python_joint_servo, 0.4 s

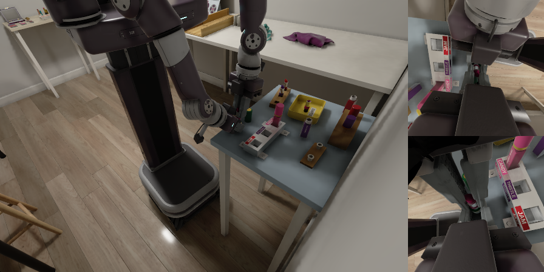R joints -19 55 72 34 87 42 -152, 391 82 20, -3 70 -71, 100 3 -1, 24. L joints -10 35 57 77 46 14 -123, 392 93 71, 0 -17 -98, -100 -4 1, 14. Torso joints 816. Base. Camera 761 -324 490, -59 43 -68, 63 77 -7
right.servo_j([-0.328, 0.966, 1.261, 0.588, 1.514, 0.739, -2.659])
right.gripper.move(0.024)
left.servo_j([-0.172, 0.606, 0.991, 1.347, 0.804, 0.238, -2.149])
left.gripper.move(0.014)
torso.move(0.816)
base.move(0.000, 0.000, 0.000)

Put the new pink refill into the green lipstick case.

right.servo_j([-0.327, 0.971, 1.255, 0.587, 1.509, 0.741, -2.655])
right.gripper.move(0.000)
left.servo_j([-0.171, 0.671, 1.041, 1.244, 0.840, 0.230, -2.188])
left.gripper.move(0.000)
